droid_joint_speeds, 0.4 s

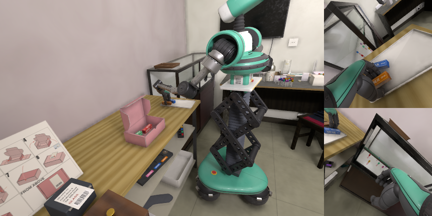R joints -34 39 20 136 37 -58 10, 353 -313 114, 10 1 -100, 99 13 10, 40, tips 15 19 124, 21 74 125, 4 74 125, -13 74 122, -27 77 109. L joints 36 23 -31 68 67 -73 -63, 524 131 22, -2 0 -100, -25 97 0, 42, tips 15 -19 124, 21 -76 126, 4 -75 125, -12 -76 122, -27 -78 109. Torso joints 332. Base. Camera -314 1124 563, 61 -67 -41, -76 -64 -10

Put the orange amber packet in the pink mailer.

[0.00, 0.00, 0.00, 0.00, 0.00, 0.00, 0.00, 0.59, 0.000, 0.000, 0.000, 0.000, 0.000, 0.000, 0.000, 0.000, 0.000, 0.000, 0.000, 0.000, 0.000, 0.000, 0.000, 0.00, 0.00, 0.00, 0.00, 0.00, 0.00, 0.00, 0.67, 0.000, -0.012, 0.000, 0.000, 0.016, -0.001, 0.000, 0.014, -0.001, 0.000, 0.012, 0.000, 0.000, 0.010, 0.000, 0.000, 0.000, 0.000, 0.000]
